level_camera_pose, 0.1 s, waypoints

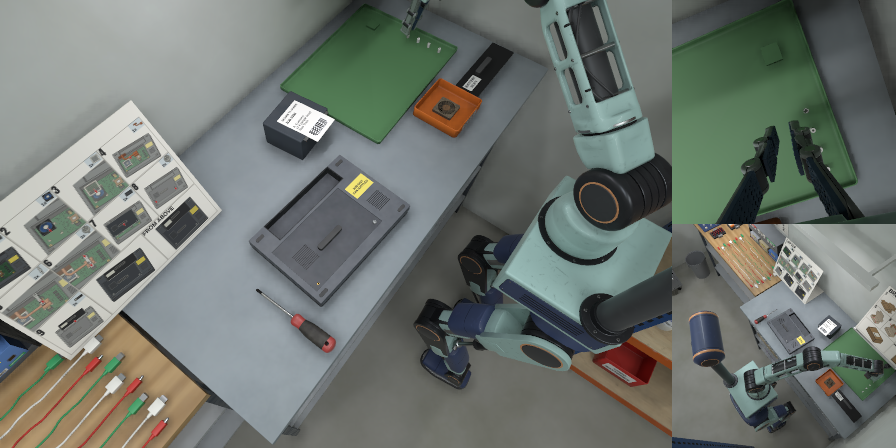R 202 802 1001, -17 97 14, 66 1 75, 18. Base. Camera 884, 0 89 45, 100 0 0
R550701500483597514566501575018 B500500500

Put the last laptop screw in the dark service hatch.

R552704510485598513566500575018
